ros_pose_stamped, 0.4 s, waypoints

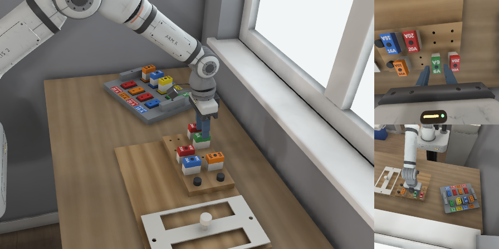R 713 43 89, 9 0 -100, 0 100 0, 35. Camera 309 -837 776, 31 76 -57, 94 -32 7
pose: {position: {x: 0.7134, y: 0.0428, z: 0.0889}, orientation: {x: -0.001, y: 0.999, z: -0.002, w: 0.045}}
gripper: {position: 0.0352}

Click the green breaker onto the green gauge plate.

pose: {position: {x: 0.7139, y: 0.0435, z: 0.0618}, orientation: {x: -0.005, y: 0.999, z: 0.000, w: 0.045}}
